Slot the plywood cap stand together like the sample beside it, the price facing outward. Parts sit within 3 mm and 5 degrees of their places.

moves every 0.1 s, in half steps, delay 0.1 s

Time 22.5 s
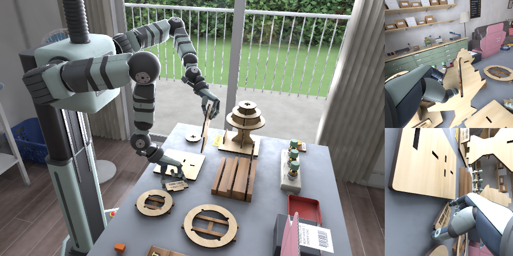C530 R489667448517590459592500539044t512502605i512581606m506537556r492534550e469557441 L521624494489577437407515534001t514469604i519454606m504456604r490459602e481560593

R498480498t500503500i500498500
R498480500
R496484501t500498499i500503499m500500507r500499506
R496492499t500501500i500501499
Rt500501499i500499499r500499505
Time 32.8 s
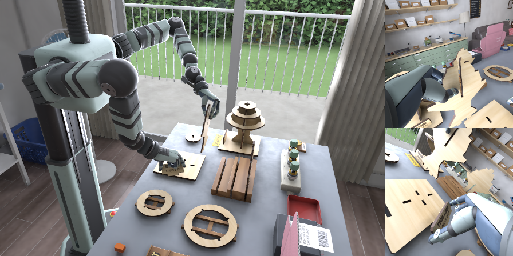C530 R487657458515595528599485499054t512493604i513582606m506537556r492535549e458556407 L521624494489577437407515534001t514469604i519454606m504456604r490459602e481560593

R490496512535514499500
R488498513537512501500
R488498513537512501500i500493501
R488498513536514499500
R489500515535514499500
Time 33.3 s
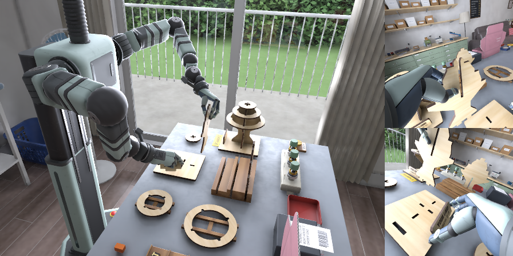C530 R485656462520581555598488482054t512493604i513582606m506537556r492535549e453570397 L521624494489577437407515534001t514469604i519454606m504456604r490459602e481560593

R489502515535514501500
R489500515537514501500
R489502515537514501500
R489504515535512499500
R491508514533512499500
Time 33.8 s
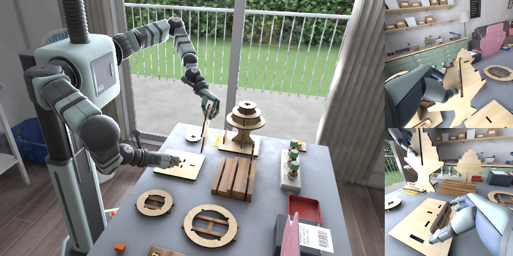C530 R482656466528560575595497468054t512493604i513582606m506537556r492535549e448586393 L521624494489577437407515534001t514469604i519454606m504456604r490459602e481560593

R492516510525510501500
R493522507516506501500
R495514505
hold
hold
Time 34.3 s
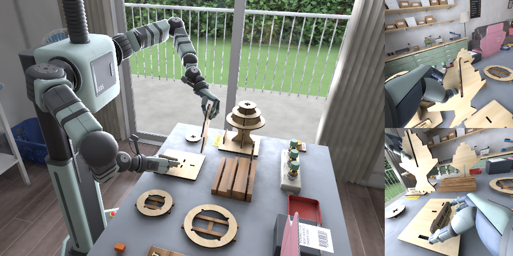C530 R482659468531549581593502463054t512493604i513582606m506537556r492535549e446595394 L521624494489577437407515534001t514469604i519454606m504456604r490459602e481560593

R498500498
hold
R498502498500502498500
R498504500501502496500
R496506501501500496500
R496506501
R498504500
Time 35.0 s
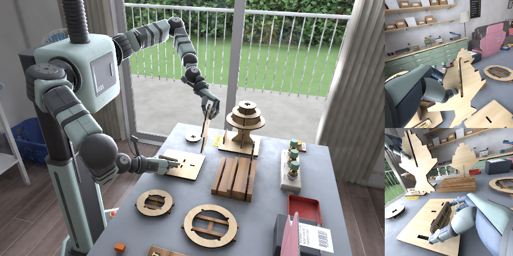C530 R482660468533548581593500462054t512493604i513582606m506537556r492535549e445597394 L521624494489577437407515534001t514469604i519454606m504456604r490459602e481560593

R498502500
R498502500
R498502500
R496502501
R496502499
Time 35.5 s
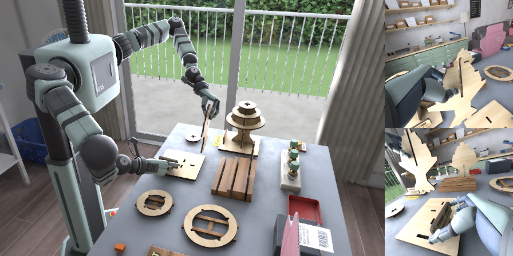C530 R482661468533548581593500462054t512493604i513582606m506537556r492535549e445598395 L521624494489577437407515534001t514469604i519454606m504456604r490459602e481560593

R498504498
hold
R498498500t498506501
hold
R498498500
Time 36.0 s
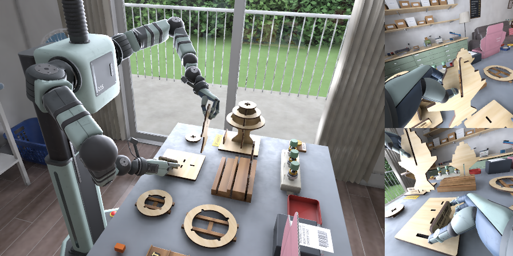C530 R482661468533548581593500462054t512492604i513581606m506537556r492535549e445598395 L521624494489577437407515534001t514469604i519454606m504456604r490459602e481560593

hold
hold
hold
Rt500503501i500497501
Rt501500500i501500500
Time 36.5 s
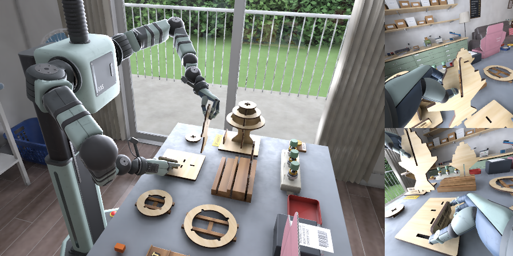C530 R482661468533548581593500462055t512492604i513582606m506537556r492535549e445598395 L521624494489577437407515534001t514469604i519454606m504456604r490459602e481560593

Rt500499500i500501500
hold
Rt500499500i500501500
Rt500499500i500501500
Rt500497499i500504499
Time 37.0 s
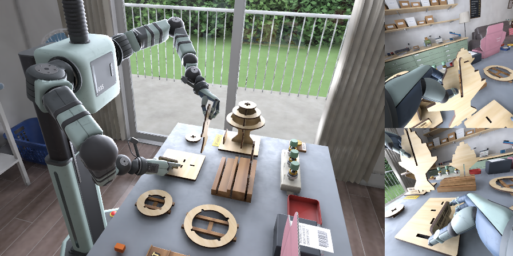C530 R482661468533548581593500462058t512490603i513584605m506537556r492535549e445598395 L521624494489577437407515534001t514469604i519454606m504456604r490459602e481560593

Rt500498499i500505498m500500503r500499503
Rm500500505r500499504
Rt501500500r500499505
Rm500500503
Rm500500502
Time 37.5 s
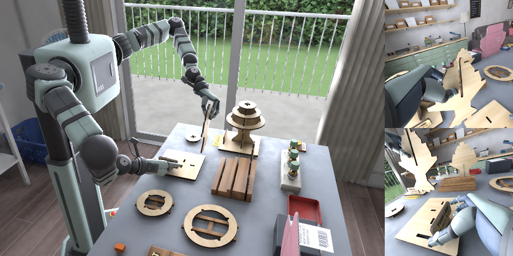C530 R482661468533548581593500462062t513488603i513589604m506537561r492534554e445598395 L521624494489577437407515534001t514469604i519454606m504456604r490459602e481560593

Rt500501500i499500500r500500501
hold
hold
hold
hold
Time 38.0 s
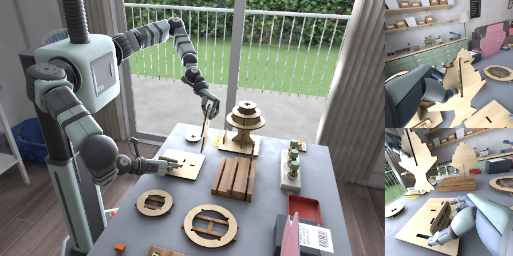C530 R482661468533548581593500462061t513489603i512589604m506537562r492534555e445598395 L521624494489577437407515534001t514469604i519454606m504456604r490459602e481560593

hold
hold
hold
hold
hold
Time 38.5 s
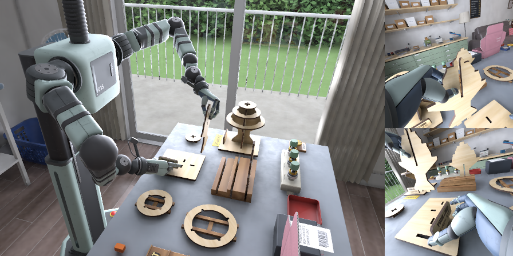C530 R482661468533548581593500462061t513490603i512589604m506537562r492534555e445598395 L521624494489577437407515534001t514469604i519454606m504456604r490459602e481560593

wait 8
R496498501
hold
hold
R498500500
hold
hold
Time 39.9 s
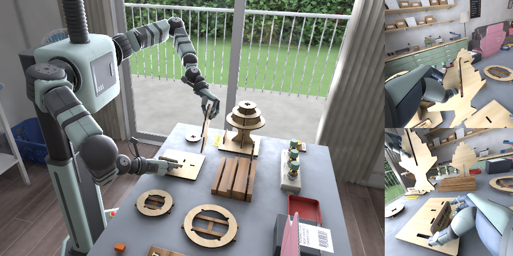C530 R482661468533548581593500462061t513490603i512589604m506537562r492534555e445598395 L521624494489577437407515534001t514469604i519454606m504456604r490459602e481560593

R492492489
R487482478
R486470472
R489462476
R492458483
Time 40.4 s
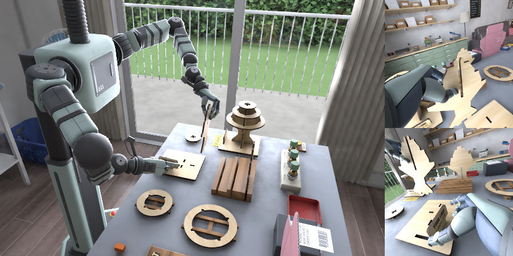C530 R479656463533548581593500462061t513490603i512589604m506537562r492534555e443592390 L521624494489577437407515534001t514469604i519454606m504456604r490459602e481560593

R494458491
R496472499
hold
hold
hold
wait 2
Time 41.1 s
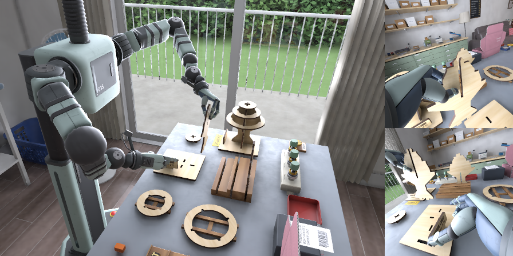C530 R479650462533548581593500462061t513490603i512589604m506537562r492534555e442587388 L521624494489577437407515534001t514469604i519454606m504456604r490459602e481560593

hold
Ri501500500m499500503r500500501
Ri502500500m499503517r500499510
Ri504501501m498521536r499506531
Ri504501501m498541539r497535545
Rm499549526r497550537
Rm500531508r499547517
Rm500518500r500524502
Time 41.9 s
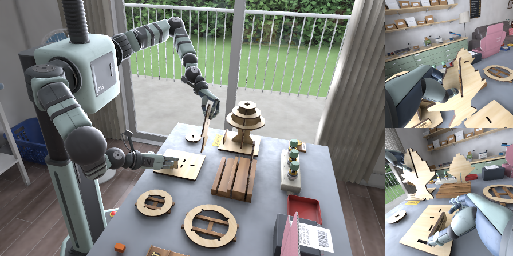C530 R479650462533548581593500462081t513490603i517589604m503579606r489570604e442587388 L521624494489577437407515534001t514469604i519454606m504456604r490459602e481560593

Rm500507499r500514498
hold
Rr500505499
hold
R500498500498494498500t500509502i500497501m500497500r500497500
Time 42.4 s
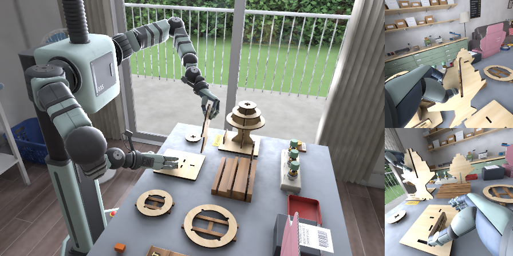C530 R479650462533548581593500462081t513490603i517588605m503589605r489590602e442587388 L521624494489577437407515534001t514469604i519454606m504456604r490459602e481560593

R502494502493484495500t500513502i500493501m500493500r500493500
R504490501489476494500t500515501i500490500m500490500r500491500
R505488503486470493500t500513500i501491499m500489500r500490500
R505488505484466493500t500511500m500489500r500489500
R505488505484466493500i500495499m500489500r500489500
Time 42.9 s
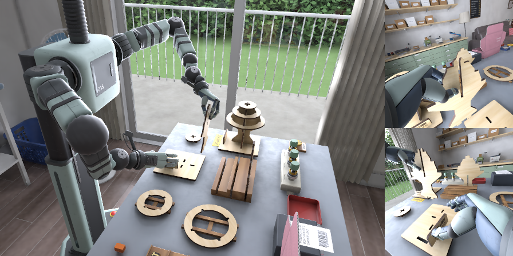C530 R480649463520554582598493481058t513506604i518576606m503578605r489579602e445576389 L521624494489577437407515534001t514469604i519454606m504456604r490459602e481560593

R507486505484466493500t500507500i500493500m500489500r500489500
R505486505484466493500t500506500i500490500m500490500r500490500
R505486505484466493500t500504500i500495500m500495500r500495500
R506488507484466493500i500495500m500496500r500496500
R507490507484466493500i500499500m500499500
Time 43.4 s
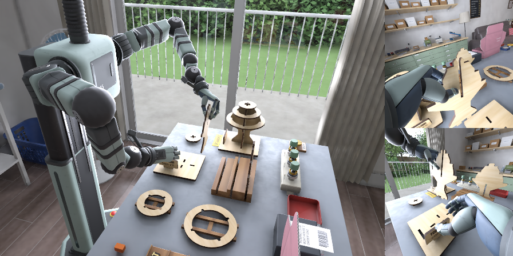C530 R481646464498565576598486515038t513515605i518566605m503564605r489565603e450561395 L521624494489577437407515534001t514469604i519454606m504456604r490459602e481560593

R506490507484466493500t500504499i500497500m500498499
R506490507484466493500t500501500m500499500
R506492507484466491500t500502500m500499500
R506494507484466491500t500499500i500499500
R506496507484466493500t500499500i500499500
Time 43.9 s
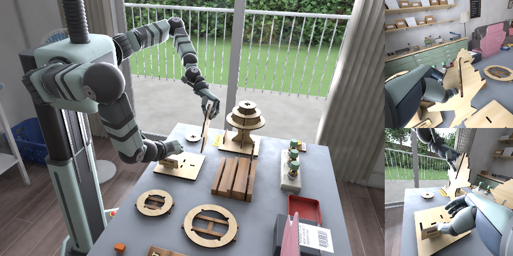C530 R483644466481577561587484547033t513517604i518563605m503562605r490563603e454552404 L521624494489577437407515534001t514469604i519454606m504456604r490459602e481560593

R506496507484466493500
R506496507484466493500m500501500
R504498507484466493500
R504498507484466493500
R504500507484466493500
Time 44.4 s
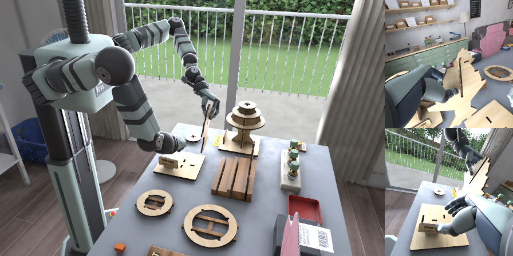C530 R484644467470586541566488574034t513516604i518563605m503563605r490563603e458546415 L521624494489577437407515534001t514469604i519454606m504456604r490459602e481560593

R504502507484466493500
R504502507486466491500
R504504507486468493500
R501512506489474494500
R499524504491484496500
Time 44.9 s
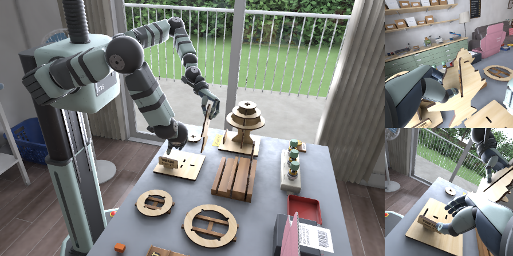C530 R486645468466592519540496591034t513516604i518563605m503563605r490563603e462545426 L521624494489577437407515534001t514469604i519454606m504456604r490459602e481560593

R498524500496492499500
R498512498
hold
hold
hold
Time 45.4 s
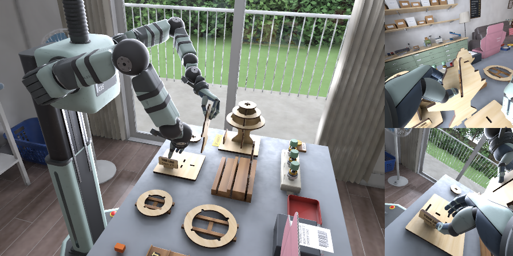C530 R486649469466593514535498594034t513516604i518563605m503563605r490563603e463547427 L521624494489577437407515534001t514469604i519454606m504456604r490459602e481560593

R491514504502500500500t500503500i500498500m500497500r500496500
R485528505t500504500i500496500m500495500r500494500
R483532506502500500500t500504500i500496500r500494500
R485530505t500504500i500496500m500495500r500494500
R485528505t500504500i500496500m500495500r500494500
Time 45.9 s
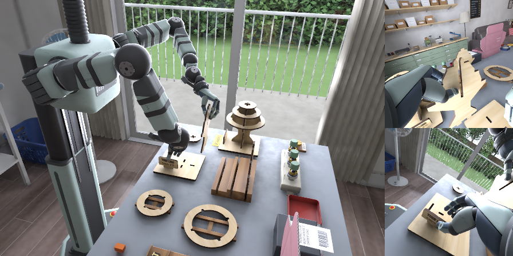C530 R484655470467593515535497594026t513520604i518559605m503559605r490558603e465552428 L521624494489577437407515534001t514469604i519454606m504456604r490459602e481560593

R488522502i500496500m500495500r500494500
R492514502t500504500i500496500m500495500r500494500
R496504499t500504500i500496500m500495500r500494499
Rt500504500i500496500m500495500r500494499
Rt500504500i500496500m500495500r500494500
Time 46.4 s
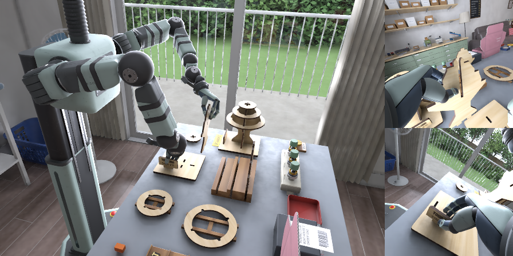C530 R482659471467593515535497594014t513525604i518553605m503551605r489548602e466555428 L521624494489577437407515534001t514469604i519454606m504456604r490459602e481560593

Rt500504500i500496500m500495500r500495500
Rt500504500i500495500m500495500r500496500
Rt500504500i500495500m500495500
Rt500505500i500495500m500496500
Rt500502500i500499500m500499500r500499500
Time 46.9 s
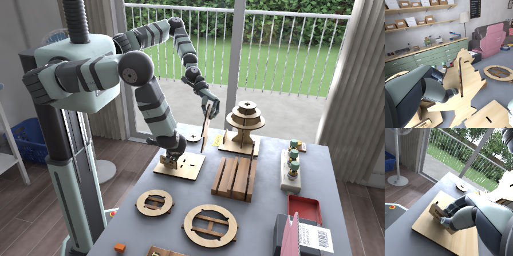C530 R482659471467593515535497594004t513530605i518547606m503544606r489542602e466555428 L521624494489577437407515534001t514469604i519454606m504456604r490459602e481560593

Rt500510496i500496498m500498498r500498500
Rt501518492i499491495m501495496
Rt502523489i499488494m501493496
Rt502521491r501496498
Ri499487495
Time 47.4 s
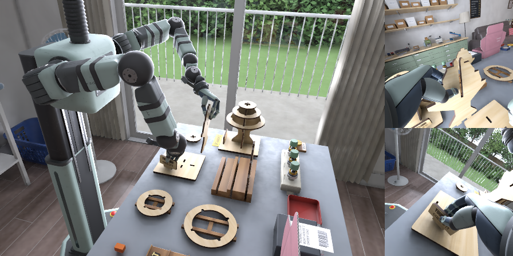C530 R482659471467593515535497594000t514533604i517547605m504544605r489541603e466555428 L521624494489577437407515534001t514469604i519454606m504456604r490459602e481560593

Rr501496498
Rt501520491
hold
Ri501486494r500499500
Ri501489496
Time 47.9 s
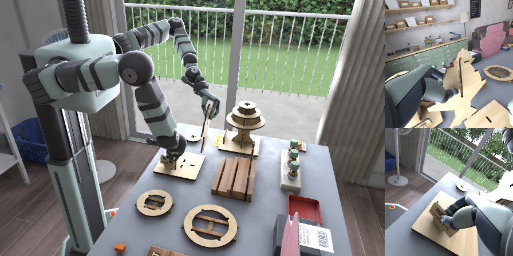C530 R482659471467593515535497594000t514533604i515547605m504543605r490539601e466555428 L521624494489577437407515534001t514469604i519454606m504456604r490459602e481560593

hold
Rt499519491
Ri500488495
Rt498519492
hold
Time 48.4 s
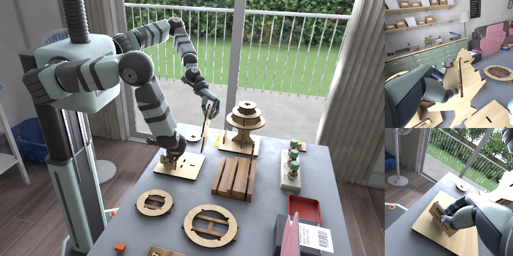C530 R482659471467593515535497594000t514533604i516548606m504544605r490539602e466555428 L521624494489577437407515534001t514469604i519454606m504456604r490459602e481560593

hold
hold
hold
R496482501502504500500
R496466501502510498500
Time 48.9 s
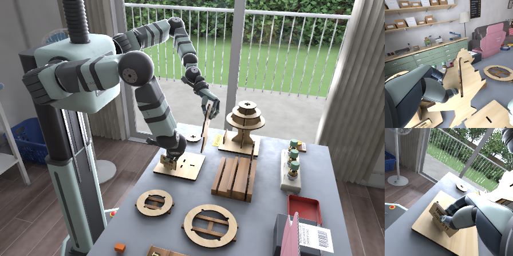C530 R482659471467593516535497593000t514533604i516548605m504544605r490539602e466554428 L521624494489577437407515534001t514469604i519454606m504456604r490459602e481560593

R495468503502520498500
R491484506502530498500
R489492508502536498500
R491496508501536496500
R491498508501536496500
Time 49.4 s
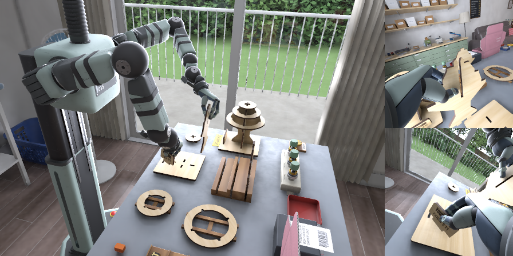C530 R481653473473593524557495582000t514533604i516548605m504544605r490539602e463548425 L521624494489577437407515534001t514469604i519454606m504456604r490459602e481560593

R489498508503538495500 L494498501
R490498510503538495500 L478500515496500499500
R490498510501536496500 L459504529493500495500
R490498510502536498500 L449506539491500494500
R490498510502538498500 L445504542489502494500
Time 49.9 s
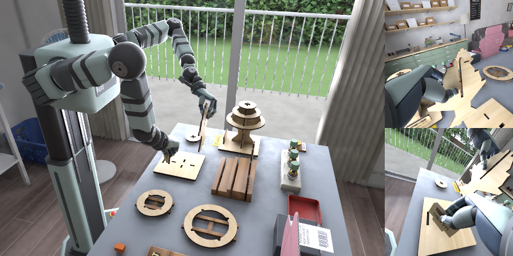C530 R480653476487594533581491558000t514533604i516548605m504544605r490539602e462548422 L516625498490575434407518534001t514469604i519454606m504456604r490459602e475565601

R490498510503538495500 L451504539491502496500
R490500510501536496500 L457504531493500497500
R492500510501536496500 L475502515496500499500
R491500508501538496500
R491498508503538495500 L498500498
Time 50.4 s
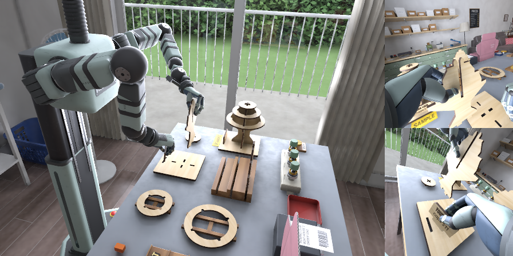C530 R478653479502593537596488527000t514533604i516548605m504544605r490539602e464552424 L506626506492571430408522533001t514469604i519454606m504456604r490459602e465570609

R490500510501534496500
R489502508502528498500
R491502506502520498500
R487506509500516500500e502528481
R489506506500516500500e496560442
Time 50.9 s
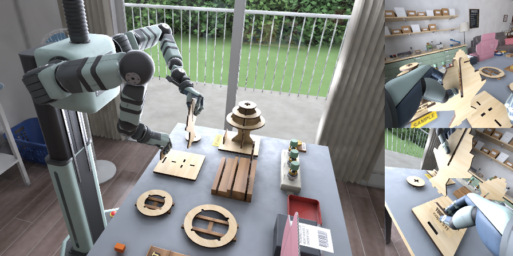C530 R476654482513592536599485501000t514533604i516548605m504544605r490539602e467557428 L506626506492571430408522533001t514469604i519454606m504456604r490459602e465570609

R500502498501516496500e490586422
R501512496501514496500
R499518496500510498500
hold
R496502501498502500500
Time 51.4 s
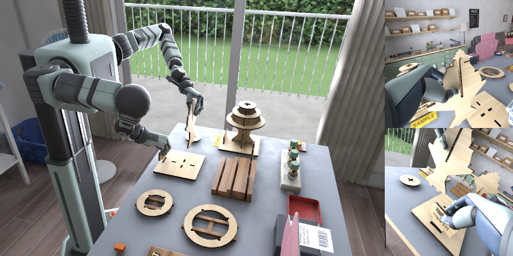C530 R476656482519592535598484489000t514533604i516548605m504544605r490539602e464575415 L506626506492571430408522533001t514469604i519454606m504456604r490459602e465570609

hold
hold
hold
hold
hold
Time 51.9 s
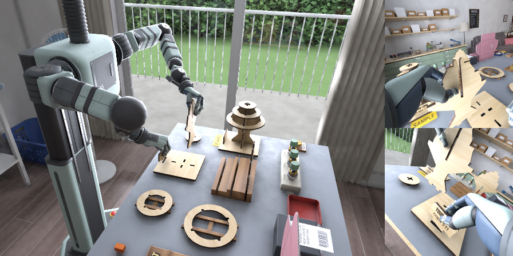C530 R476656482519592534598484489000t514533604i516548605m504544605r490539602e462579412 L506626506492571430408522533001t514469604i519454606m504456604r490459602e465570609

L498498498
hold
hold
hold
L498498498
Re502490502
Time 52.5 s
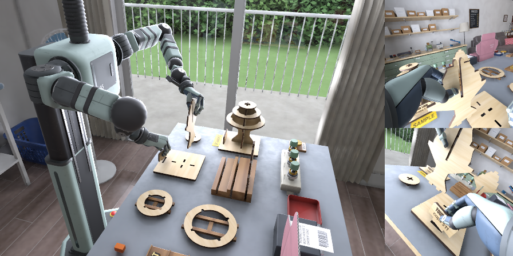C530 R476656482519592534598484489000t514533604i516548605m504544605r490539602e462579412 L506626506492571430408522533001t514469604i519454606m504456604r490459602e465570609

Re496494493
Re491502486
Re488510482
Re489512484
Re491512484
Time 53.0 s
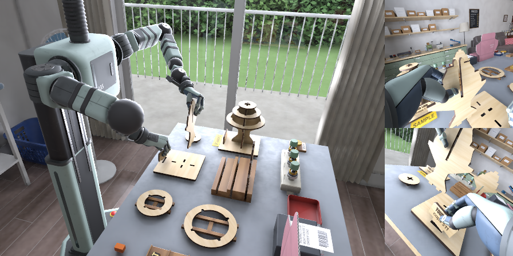C530 R476656482519592534598484488000t514533604i516548605m504544605r490539602e460581408 L506626506492571430408522533001t514469604i519454606m504456604r490459602e465570609

Re489512486
R498498500e494506493
R496498503502498498500
R496502503499490496500e538434568
R500506500497482495500e539442580
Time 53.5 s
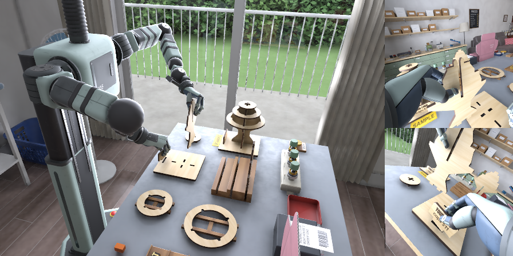C530 R476656483519592535598483491000t514533604i516548605m504544605r490539602e464575414 L506626506492571430408522533001t514469604i519454606m504456604r490459602e465571609

R499508496495480495500e533446601
R502502491496482493500e532450616
R503498495499490494500e513474575
hold
hold
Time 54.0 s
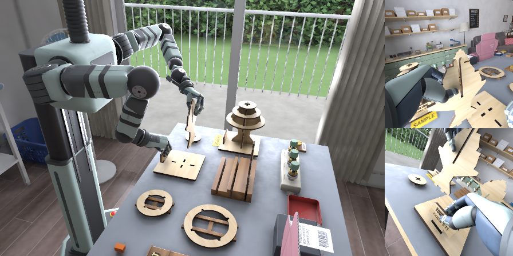C530 R477658483518592534598479504000t514533604i516548605m504544605r490539602e469566433 L507626506492571430408522533001t514469604i519454606m504456604r490459602e465570609

R495500495
hold
hold
R494502499
R491504498
